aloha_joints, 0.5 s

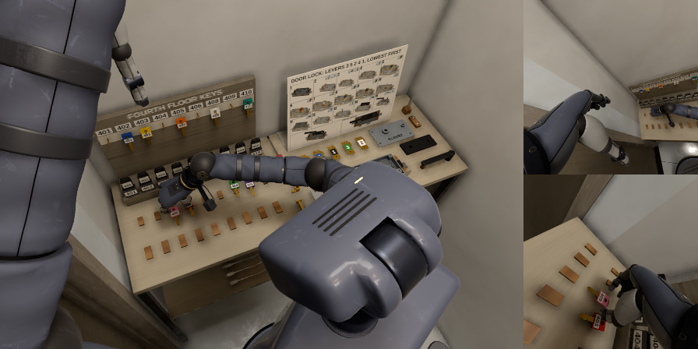R joints 45 21 -55 79 54 -56 -28, 599 -43 56, 16 -7 -98, 41 91 0, 22, tips 15 21 124, 15 73 126, 7 43 74, -10 40 66, -21 39 60. L joints 155 12 -91 59 112 -108 50, 413 48 762, 0 0 -100, -100 0 0, 96, tips 15 12 123, 21 -106 124, 4 -106 125, -13 -107 122, -28 -104 102. Torso joints 816. Base. Camera 53 176 1061, 37 -40 -84, -73 -69 1
[2.707, 0.214, -1.588, 1.028, 1.949, -1.885, 0.872, 1.00, 0.015, 0.012, 0.123, 0.021, -0.106, 0.124, 0.004, -0.106, 0.125, -0.013, -0.107, 0.122, -0.028, -0.104, 0.102, 0.786, 0.371, -0.953, 1.375, 0.943, -0.985, -0.495, 0.23, 0.015, 0.021, 0.124, 0.015, 0.073, 0.126, 0.007, 0.043, 0.074, -0.010, 0.040, 0.066, -0.021, 0.039, 0.060, 0.816, 0.000, 0.000, 0.000]

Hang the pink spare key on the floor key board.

[2.705, 0.214, -1.588, 1.028, 1.948, -1.885, 0.871, 1.00, 0.015, 0.012, 0.123, 0.021, -0.106, 0.124, 0.004, -0.106, 0.125, -0.013, -0.107, 0.122, -0.028, -0.104, 0.102, 0.783, 0.325, -0.964, 1.273, 0.946, -0.934, -0.546, 0.23, 0.015, 0.022, 0.124, 0.015, 0.072, 0.126, 0.007, 0.044, 0.074, -0.010, 0.040, 0.066, -0.021, 0.039, 0.060, 0.816, 0.000, 0.000, 0.000]
